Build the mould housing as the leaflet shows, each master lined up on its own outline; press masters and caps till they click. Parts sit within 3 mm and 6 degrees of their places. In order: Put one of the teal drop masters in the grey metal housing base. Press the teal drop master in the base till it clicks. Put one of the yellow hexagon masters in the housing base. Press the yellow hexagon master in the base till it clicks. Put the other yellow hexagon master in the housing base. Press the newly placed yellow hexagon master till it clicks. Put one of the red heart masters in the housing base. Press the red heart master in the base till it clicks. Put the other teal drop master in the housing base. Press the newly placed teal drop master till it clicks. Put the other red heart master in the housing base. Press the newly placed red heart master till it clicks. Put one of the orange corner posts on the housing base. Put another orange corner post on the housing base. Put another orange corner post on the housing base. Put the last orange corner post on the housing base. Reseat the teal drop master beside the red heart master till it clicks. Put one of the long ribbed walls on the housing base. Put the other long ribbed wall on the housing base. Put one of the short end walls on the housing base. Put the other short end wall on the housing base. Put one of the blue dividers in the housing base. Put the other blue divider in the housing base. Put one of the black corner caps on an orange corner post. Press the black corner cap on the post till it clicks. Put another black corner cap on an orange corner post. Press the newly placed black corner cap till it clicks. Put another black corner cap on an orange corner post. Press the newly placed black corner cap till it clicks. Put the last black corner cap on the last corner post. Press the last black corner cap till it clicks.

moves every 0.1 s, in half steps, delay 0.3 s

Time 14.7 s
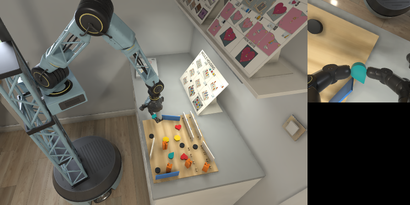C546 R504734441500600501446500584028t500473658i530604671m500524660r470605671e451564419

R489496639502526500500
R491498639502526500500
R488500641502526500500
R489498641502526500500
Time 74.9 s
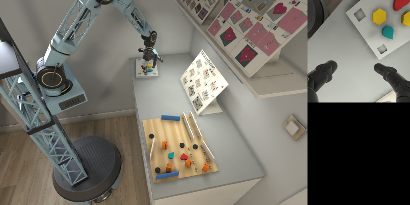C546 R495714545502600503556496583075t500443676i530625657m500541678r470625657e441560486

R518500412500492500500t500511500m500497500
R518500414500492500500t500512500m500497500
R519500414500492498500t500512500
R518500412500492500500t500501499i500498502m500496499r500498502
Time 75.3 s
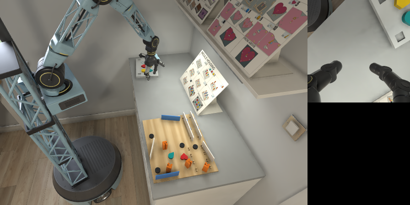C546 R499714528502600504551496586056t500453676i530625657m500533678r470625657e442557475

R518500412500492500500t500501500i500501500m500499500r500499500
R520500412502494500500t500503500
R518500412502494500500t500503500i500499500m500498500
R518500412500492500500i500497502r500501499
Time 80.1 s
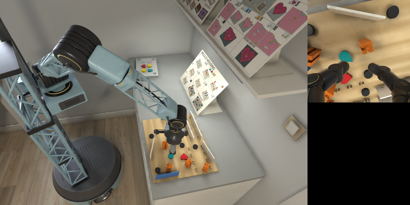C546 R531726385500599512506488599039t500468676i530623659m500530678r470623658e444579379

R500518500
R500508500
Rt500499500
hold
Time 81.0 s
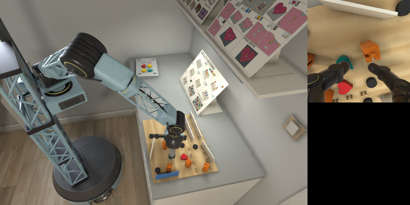C546 R531735385501599512506488599038t500468675i530623659m500530678r470623658e448585378

R515506534
R515506534
R513506532t500501500
R509506525
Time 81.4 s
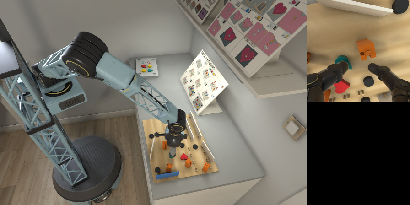C546 R532735387501599511507489599041t500466676i530623659m500530678r470623658e449585380

hold
R501498506t500502500
R500484502
R500466498500492500500t500502500
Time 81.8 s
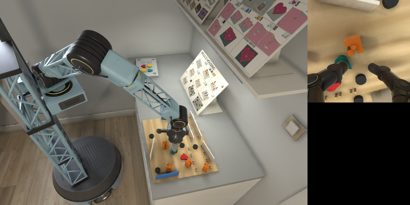C546 R535735393501599511506489599041t500465676i530623659m500530678r470623658e451585383

R498450489498480500500t500501500
R498448483494468501500
R498456475492456500500
R498468475490450500500
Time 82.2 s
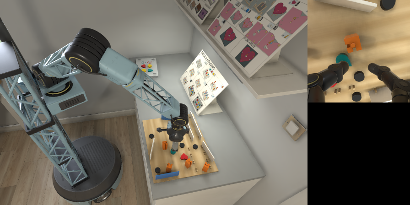C546 R535730393501599511503489599039t500467676i530623659m500530678r470623658e450583383

R496480474490452498500
R497490479492462498500
R497496487494474499500
R500500492496484499500
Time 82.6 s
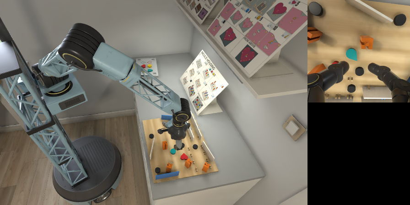C546 R534723388499600506476494597039t500467676i530623659m500530678r470623658e446579382

hold
hold
hold
hold
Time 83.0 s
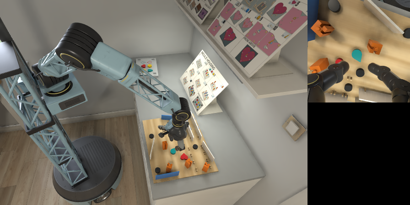C546 R534722385499600502456498590039t500467676i530623659m500530678r470623658e445578381

R497494503502500500500
R496490509504500501500
R491490521507500504500
R487494532511500507500
R488498534513500507500
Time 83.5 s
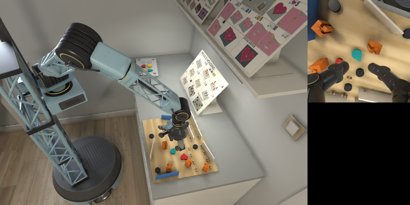C546 R534721385499600502456498590039t500467676i530623659m500530678r470623658e444578381

R490500526511500505500
R495500515
hold
hold
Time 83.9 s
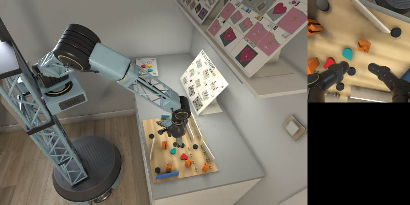C546 R531720391495599509456490589039t500467676i530623659m500530678r470623658e443579380

hold
R500512498
R499526496
R499546494
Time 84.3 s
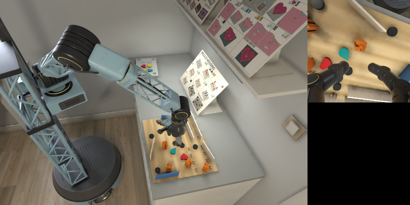C546 R531720392495599511456488589039t500467676i530623659m500530678r470623658e443579379

R501556496
R500554498
R500544500
R500530500500500500500
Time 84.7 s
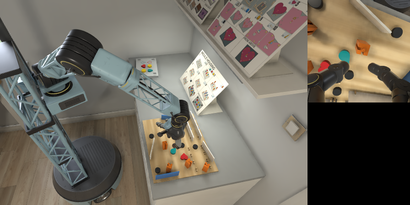C546 R531725391495599511456488589039t500467676i530623659m500530678r470623658e445582378

R500518500
R500508500
hold
Rt500499500
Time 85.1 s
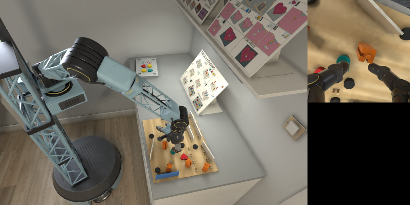C546 R531734391495599511456488589039t500467676i530623659m500530678r470623658e449588377

hold
Rt500498501
R502504502
R507504506
R509506506t500498501
hold
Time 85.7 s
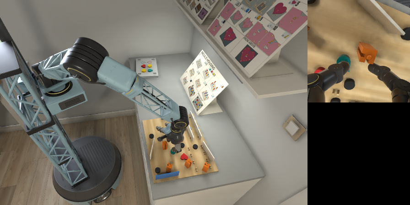C546 R531735391495599511456488589039t500468675i530623659m500530678r470623658e449588377

R502494502
R500476500t500497501
R502452492498500500500
R507434479493500496500t500500499
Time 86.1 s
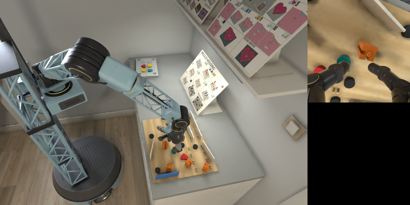C546 R532735392495599510456488589038t500468676i530623659m500530678r470623658e450588378

R511438470489500493500
R514460466487500493500t500501500
R511482472489500495500
R505494485e498498502
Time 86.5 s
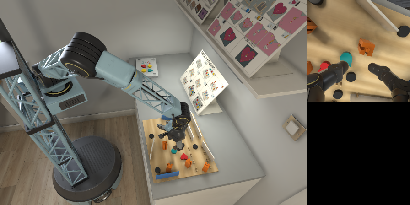C546 R532729391495599509456489589041t500466676i530623659m500530678r470623658e447583379

hold
hold
hold
R499496504
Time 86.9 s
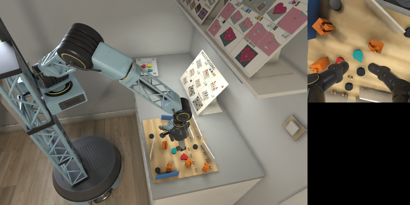C546 R535721385499600502456498590040t500467676i530623659m500530678r470623658e445579381

R496492507504500501500
R493490523507500504500
R489494532513500507500
R488498534513500507500
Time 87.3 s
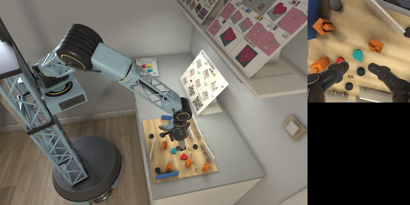C546 R535721385499600502456498590040t500467676i530623659m500530678r470623658e445579381

R490500524511500505500
R494500517
hold
hold
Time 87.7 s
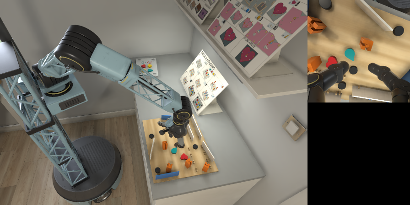C546 R533720390496600508456491589040t500467676i530623659m500530678r470623658e444580380

hold
hold
hold
R498512498
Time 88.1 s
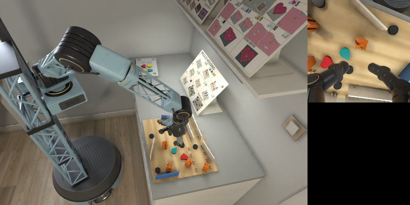C546 R532720392495599511456488589040t500467676i530623659m500530678r470623658e444580379

R498526498
R498546498
R500556498
R500556498
